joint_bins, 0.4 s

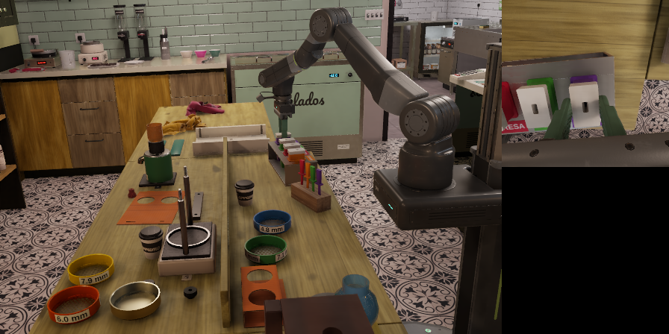R joints 55 63 52 0 65 -62, 395 -585 125, 0 0 -100, 12 -99 0, 33. Torso joints 530. Base. Camera 589 1261 657, -3 -94 -34, -100 5 -4

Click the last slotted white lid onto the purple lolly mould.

128 130 128 128 127 128 114 128 128 128 128
